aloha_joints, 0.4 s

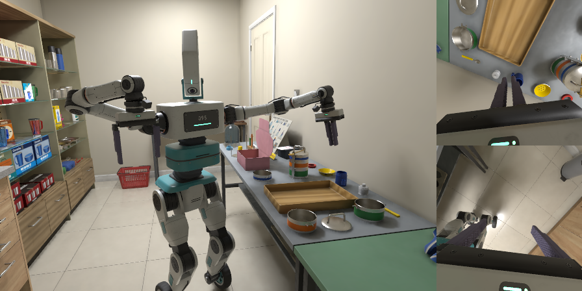R joints 1 112 21 115 -61 100 -149, 328 -391 311, -1 0 -100, 0 -100 0, 128. L joints 104 64 -87 69 -98 97 -83, 534 534 256, 16 13 -98, -98 -4 -17, 12. Torso joints 343. Base. Camera 1264 -708 558, -79 57 -22, 59 81 -3
[1.814, 1.110, -1.527, 1.206, -1.707, 1.698, -1.453, 0.10, 0.022, 1.948, 0.370, 1.998, -1.058, 1.746, -2.600, 1.00, 0.343, 0.000, 0.000, 0.000]

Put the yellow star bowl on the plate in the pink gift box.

[1.816, 1.109, -1.526, 1.211, -1.708, 1.701, -1.447, 0.10, 0.044, 1.931, 0.363, 2.008, -1.064, 1.759, -2.596, 1.00, 0.343, 0.035, 0.002, 0.075]
